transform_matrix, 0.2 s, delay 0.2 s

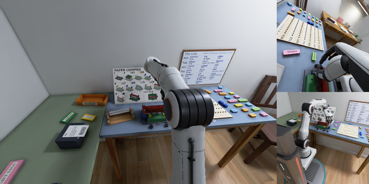R 597 -129 111, 0 0 -100, -45 -89 0, 12, tips 31 40 178, 30 89 177, 8 57 90, -14 53 84, -30 54 77. Base. Camera 30 146 577, 84 -9 -54, -11 -99 0
matrix: 0.892 -0.452 0.001 0.597 -0.452 -0.892 0.005 -0.129 -0.001 -0.005 -1.000 0.111; gripper: 0.012; thumb: 0.031 0.040 0.178; index: 0.030 0.089 0.177; middle: 0.008 0.057 0.090; ring: -0.014 0.053 0.084; little: -0.030 0.054 0.077
base: 0.000 0.000 0.000

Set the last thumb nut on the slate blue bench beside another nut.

matrix: 0.893 -0.451 -0.001 0.593 -0.451 -0.893 0.001 -0.121 -0.002 0.000 -1.000 0.112; gripper: 0.013; thumb: 0.028 0.040 0.177; index: 0.030 0.091 0.178; middle: 0.008 0.058 0.091; little: -0.030 0.053 0.078
base: 0.000 0.000 -0.001
